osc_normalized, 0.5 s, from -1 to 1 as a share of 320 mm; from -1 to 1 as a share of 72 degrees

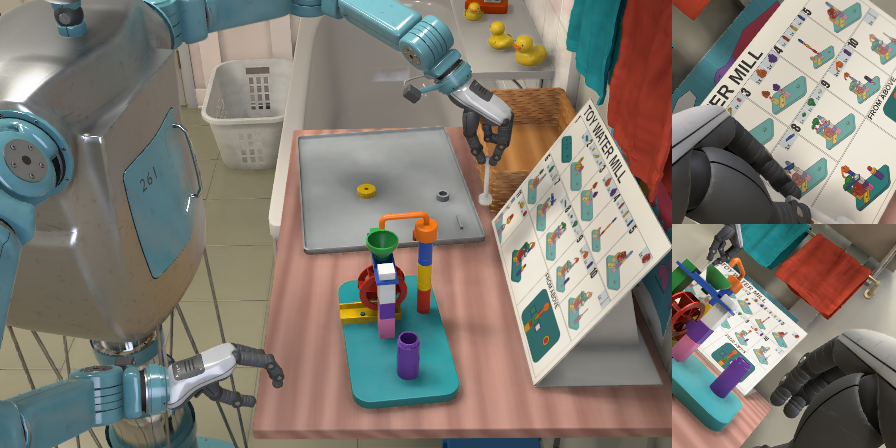R 310 -205 98, 60 30 -74, 66 34 67, 36, tips 15 21 125, 21 72 125, 5 73 126. L 606 249 219, 8 -2 -100, -97 21 -8, 0, tips 15 -37 124, 16 -55 125, 6 -44 66. Base. Camera 578 -925 930, -16 79 -59, 98 18 -4

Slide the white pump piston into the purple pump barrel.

[0.000, 0.000, 0.000, 0.000, 0.000, 0.000, 0.25, 0.000, 0.000, 0.000, 0.000, 0.000, 0.000, 0.000, 0.000, 0.000, -0.069, -0.426, 0.010, 0.000, 0.000, 0.000, 1.00, 0.000, 0.000, 0.000, 0.000, 0.000, 0.000, 0.000, 0.000, 0.000, 0.000, 0.000, 0.000]
